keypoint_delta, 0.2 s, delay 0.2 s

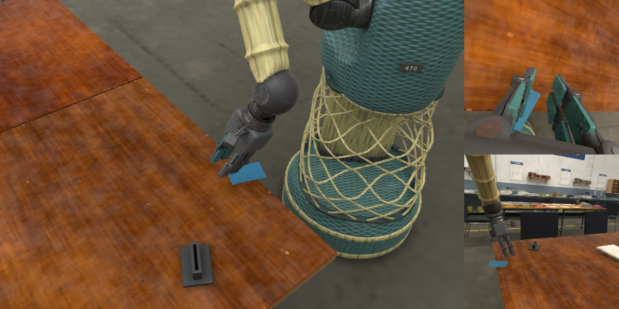R -8 685 674, -41 91 8, -51 -31 80, 29. Camera 1486, 1 70 71, 100 -1 0

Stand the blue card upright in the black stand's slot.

R554510508461485507450461499
